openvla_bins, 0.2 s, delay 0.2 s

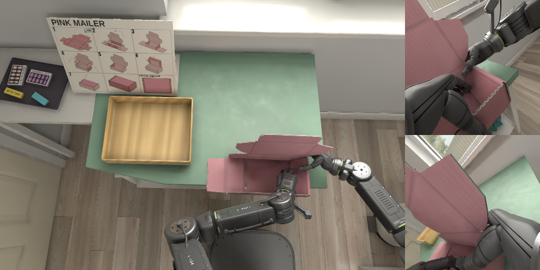R 336 86 1003, -97 24 9, -17 -86 47, 57, tips 13 4 104, 18 73 106, 3 73 105, -10 73 102, -23 76 91. L 310 183 1000, 24 33 91, -29 92 -26, 81, tips 12 9 104, 17 -89 104, 3 -87 105, -11 -87 102, -23 -85 87. Base. Camera 1829, 0 -28 -96

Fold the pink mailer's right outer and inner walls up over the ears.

128 128 128 128 128 128 177 128 129 128 128 128 128 128 128 128 128 128 128 128 128 128 135 128 129 124 126 127 254 128 128 128 128 129 128 128 128 128 128 128 128 128 128 128 128 128 128
